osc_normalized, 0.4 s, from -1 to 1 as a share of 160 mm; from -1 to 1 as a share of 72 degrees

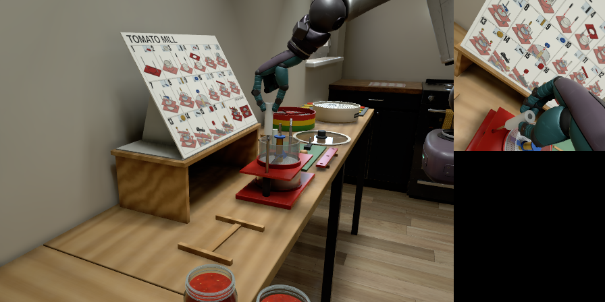R 504 285 249, 1 1 -100, 100 1 1, 11, tips 15 34 124, 24 60 125, 6 61 125, -10 43 56, -22 42 51. Base. Camera 195 1102 395, 44 -85 -29, -89 -46 0

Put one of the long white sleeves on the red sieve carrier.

[0.005, 0.004, -0.299, 0.000, 0.000, 0.000, 1.00, 0.000, 0.000, 0.000, 0.000, 0.000, 0.000, 0.000, 0.000, 0.000, 0.000, 0.000, 0.000, 0.000, 0.000, 0.000, 0.000, 0.000, 0.000]
